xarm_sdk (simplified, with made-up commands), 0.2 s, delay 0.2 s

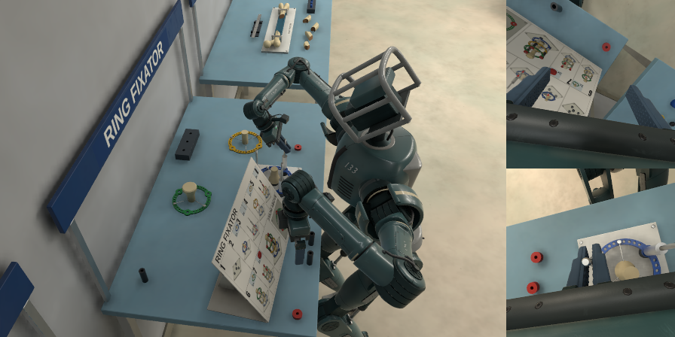R 252 -258 141, -55 16 -82, 27 96 0, 7. L 334 279 296, 0 0 -100, 0 100 0, 110. Base. Camera 503 971 1245, -7 -72 -69, -99 13 -3
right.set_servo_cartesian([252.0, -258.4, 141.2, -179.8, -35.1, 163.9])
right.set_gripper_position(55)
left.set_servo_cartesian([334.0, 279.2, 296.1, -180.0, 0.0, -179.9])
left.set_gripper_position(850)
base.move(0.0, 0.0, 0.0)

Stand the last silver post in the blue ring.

right.set_servo_cartesian([252.5, -258.6, 123.2, -179.7, -34.9, 163.9])
right.set_gripper_position(1)
left.set_servo_cartesian([334.0, 279.3, 296.3, -180.0, 0.0, -179.9])
